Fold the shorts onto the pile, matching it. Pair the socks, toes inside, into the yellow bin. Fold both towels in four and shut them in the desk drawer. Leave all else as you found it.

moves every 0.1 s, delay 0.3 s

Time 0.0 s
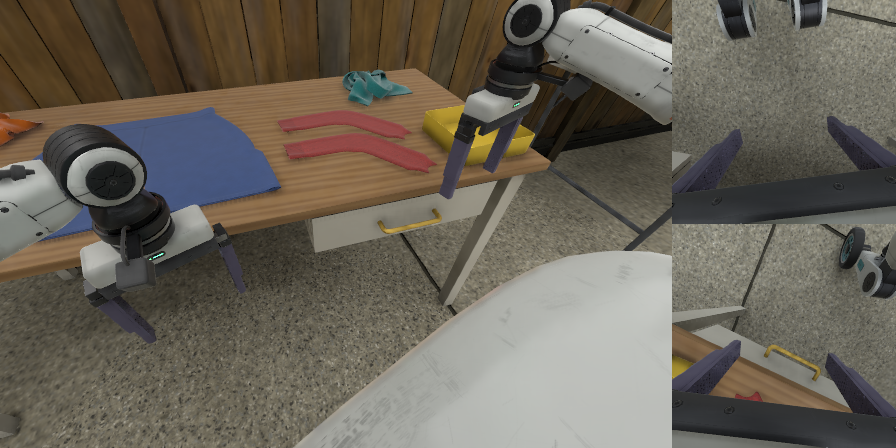C546 R569590363500600500420500440128e617541308 L450607303500600500420500440128e405548243 E464546

hold
R500498500 L500498500
R500494500e500494500 L500494500e500494500
R500488500e500488500 L500489500e500488500
R500484500e500483500 L500484500e500483500
R500480500e500480500 L500479500e500480500
R500475500e499478501 L500474500e500477500
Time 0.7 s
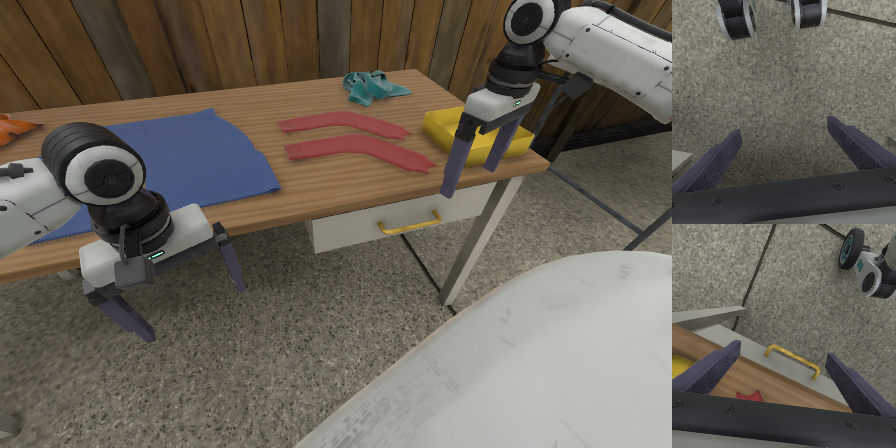C546 R569590363500600500420500440128e617542308 L450607303500600500420500440128e405548243 E464546

R500475500e499478501 L500475500e500478500
R500477500e500478500 L500478500e500479500
R500479500e500478500 L500480500e500479500
R500480500e500479500 L500480500e500479500
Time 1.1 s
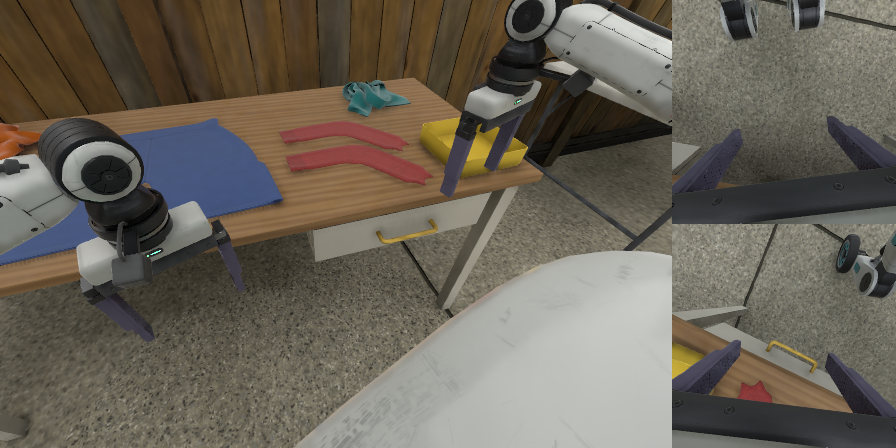C546 R569588363500600500420500440128e617542308 L450606303500600500420500440128e405548243 E464546

R500480500e500480500 L500479500e500479500
R500479500e500480500 L500479500e500479500
R500480500e500480500 L500481500e500480500
R500481500e500480500 L500481500e500481500
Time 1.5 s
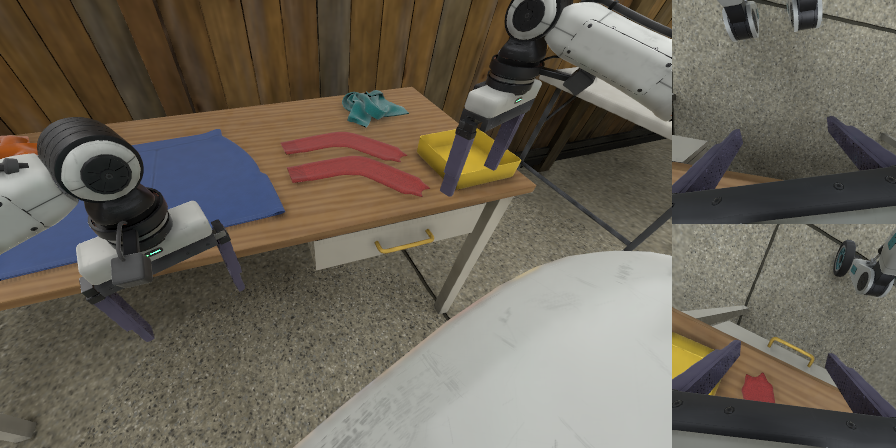C546 R569588363500600500420500440128e617542308 L450606303500600500420500440128e405548243 E464546

R500481500e500480500 L500481500e500481500
R500480500e500480500 L500480500e500480500
R500480500e500480500 L500480500e500480500
R500480500e500480500 L500480500e500480500
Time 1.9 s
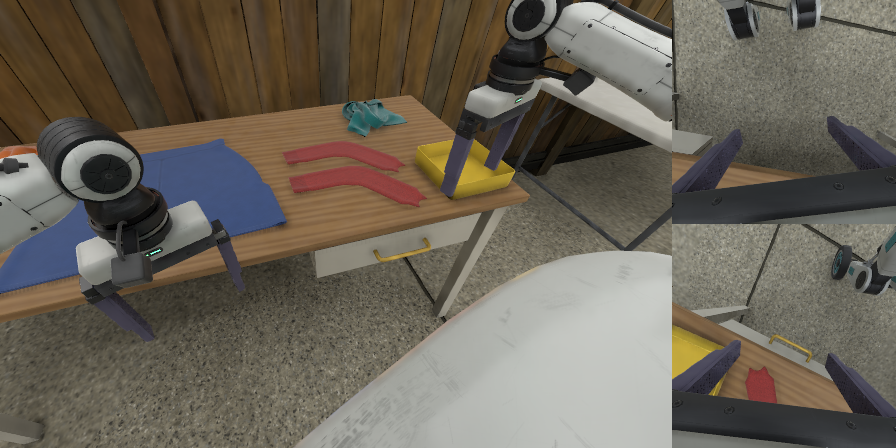C546 R569588363500600500420500440128e617542308 L450606303500600500420500440128e405548243 E464546

R500480500e500480500 L500480500e500480500
R500480500e500480500 L500480500e500480500
R500482500e500480500 L500482500e500481500
R500486500e501481499 L500486500e500482500
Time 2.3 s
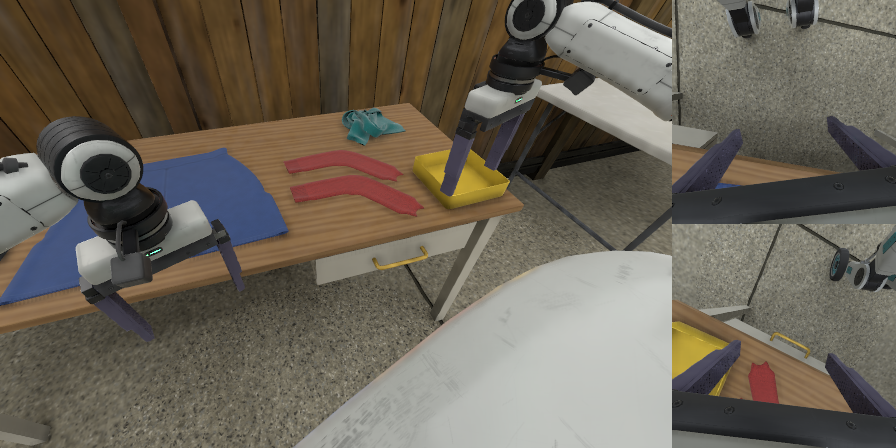C546 R569588363500600500420500440128e617542308 L450606303500600500420500440128e405548243 E464546

R500491500e501487499 L500491500e500488500
R500496500 L500496500
hold
hold
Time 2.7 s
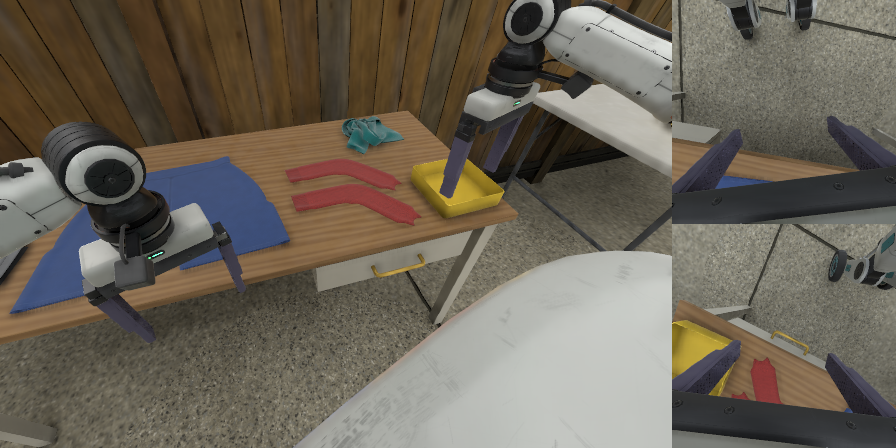C546 R569590363500600500420500440128e617541308 L450607303500600500420500441128e405548243 E464546

hold
hold
E502500
E518499
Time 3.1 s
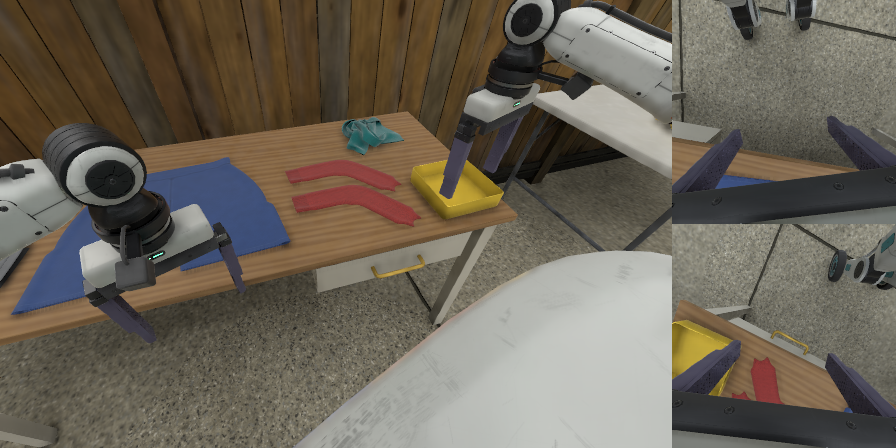C546 R569590363500600500420500440128e617541308 L450607303500600500420500440128e405548243 E464546

E547497
E580495
E606493
E617492
E610493
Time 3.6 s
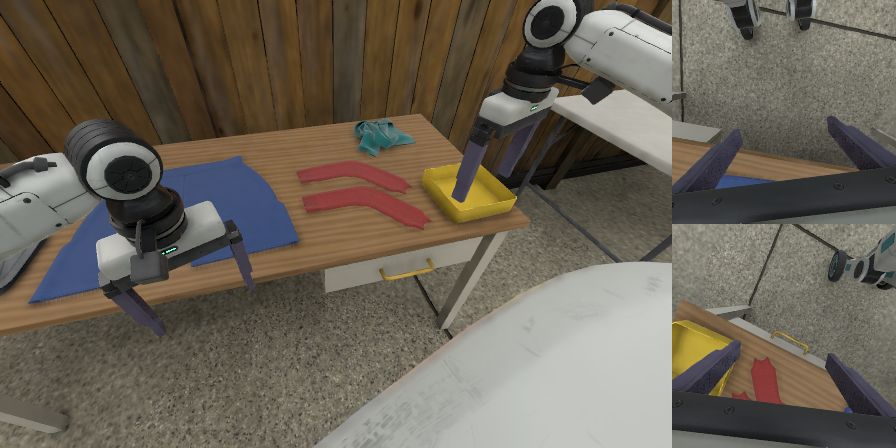C546 R579590358500600500416500446128e622541300 L456607307500600500415500447128e406548250 E468545

E586494
E552497
hold
hold
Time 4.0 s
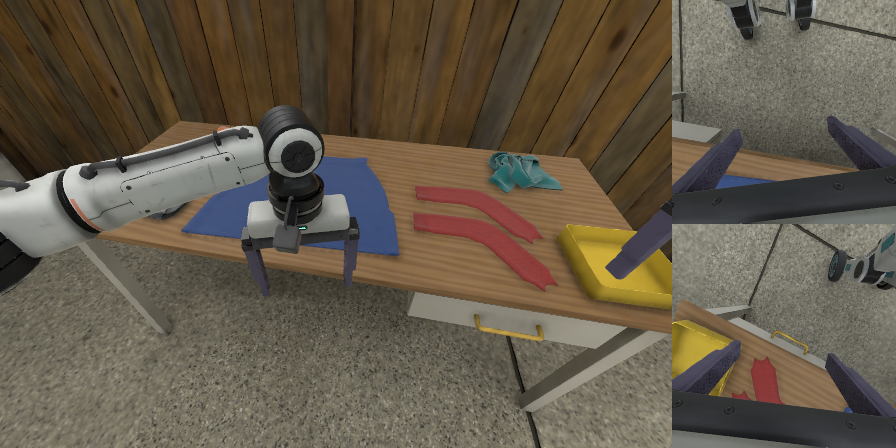C544 R630590309500600500400500491128e642541237 L497608320500600500400500491128e428548293 E495544

hold
hold
hold
hold
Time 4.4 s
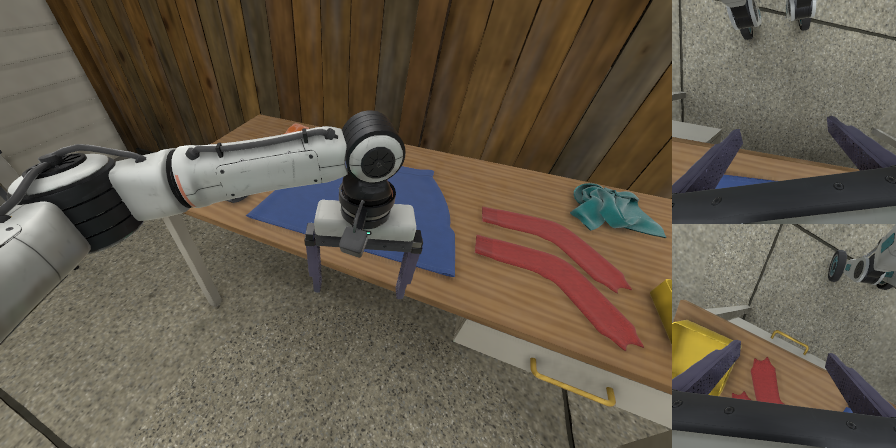C543 R643591286500600500400500509128e642542213 L514608320500600500400500509128e440549305 E506543

L482498501
L464497502
L457497503
L458497502
L459497502
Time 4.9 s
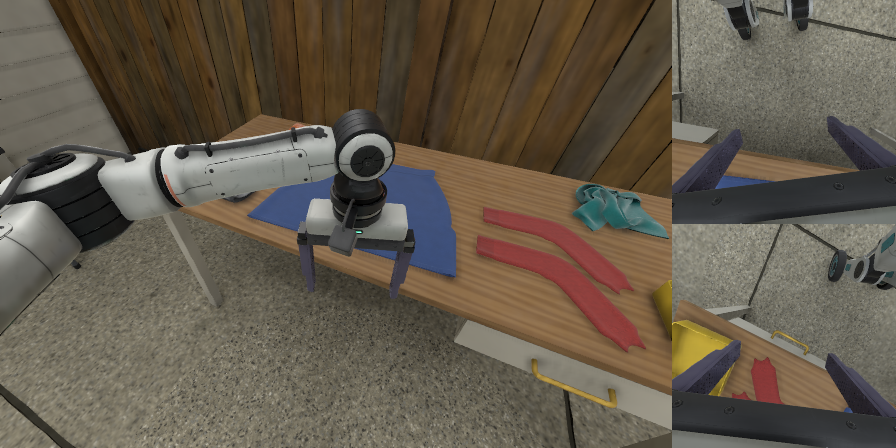C543 R643591285500600500400500509128e641542212 L508607320500600500400500509128e437549305 E506543

L458497503e462494488
L458497503e463494486
L458496502
L459497502
